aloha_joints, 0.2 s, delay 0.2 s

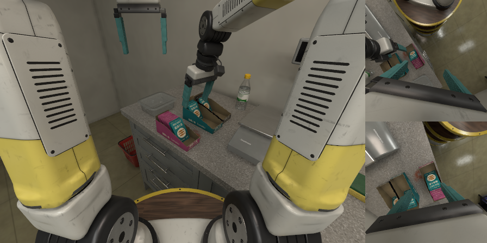R joints -6 4 9 111 -4 54 -19, 517 -64 216, 18 16 -97, -57 82 2, 89. L joints -15 9 2 73 -9 101 16, 502 104 406, 0 0 -100, 0 100 0, 110. Camera -48 -2 509, 82 -2 -57, -2 -100 0
[-0.270, 0.156, 0.031, 1.273, -0.161, 1.757, 0.275, 1.00, -0.097, 0.073, 0.153, 1.943, -0.072, 0.947, -0.333, 0.81]

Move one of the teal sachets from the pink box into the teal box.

[-0.270, 0.155, 0.031, 1.274, -0.161, 1.758, 0.275, 1.00, -0.134, 0.191, 0.196, 1.989, -0.075, 0.737, -0.415, 0.81]
